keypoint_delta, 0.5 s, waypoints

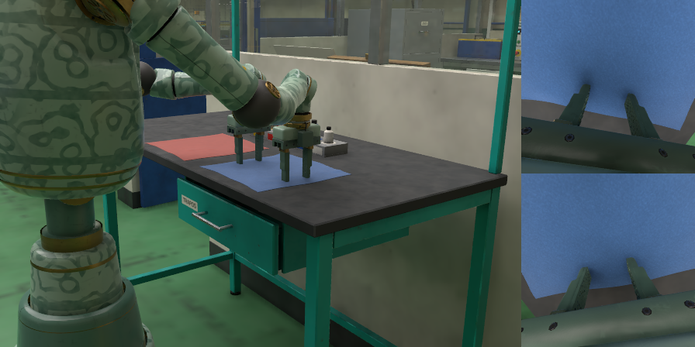R 86 365 1328, 0 100 0, 84 0 55, 52. L -31 367 1505, 0 100 0, -84 0 -55, 51. Base. Camera 1242, 0 26 96, 100 0 0

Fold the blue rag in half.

R500506500500501500500501500 L500506500500501500500501500
